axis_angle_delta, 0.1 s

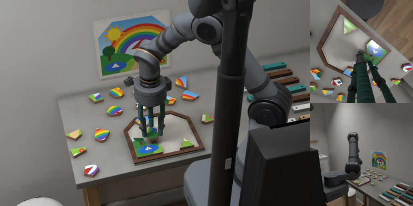R 426 203 834, 0 -1 -100, -98 18 -1, 44. Base. Camera -728 488 1947, 74 -19 -64, -27 -96 -2

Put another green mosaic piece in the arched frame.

position: -0.5 0.8 -0.2; rotation: 0.12 0.08 -0.99 3.5; gripper: 0.4
base: 0.0 0.0 0.0
